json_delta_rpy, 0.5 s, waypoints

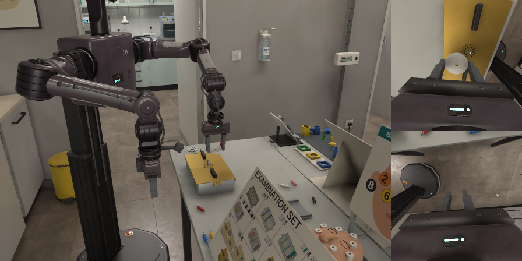R 455 -350 163, 0 0 -100, 54 -84 0, 28. L 519 70 129, 0 -1 -100, -82 -58 1, 55. Base. Camera 906 -1084 709, -35 86 -38, 93 37 -3

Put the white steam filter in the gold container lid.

{"right": {"position": {"x": 0.4, "y": -0.5, "z": -0.3}, "rotation": {"roll": 0.0, "pitch": 0.0, "yaw": -0.6}}, "left": {"position": {"x": -18.2, "y": -35.1, "z": -17.5}, "rotation": {"roll": 0.0, "pitch": 0.2, "yaw": -0.5}, "grip": 0.47}, "base": {"forward": -0.2, "left": -0.2, "turn_left": 0.0}}
